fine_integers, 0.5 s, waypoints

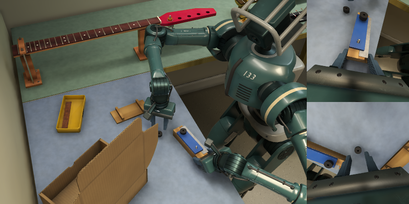R 441 -6 67, 0 0 -100, 78 -62 0, 38. L 328 161 23, 12 -74 -66, -97 -21 6, 57. Base. Camera 772 829 1116, -24 -66 -72, -94 35 -1
44096,-575,6736,28274,13630,-18,3830,32846,16103,2336,19288,-15087,8078,5716,0,0,0

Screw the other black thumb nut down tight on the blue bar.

44201,-577,1409,28287,13621,-30,3671,32859,16095,2019,19341,-15192,8135,5356,-17,-8,0
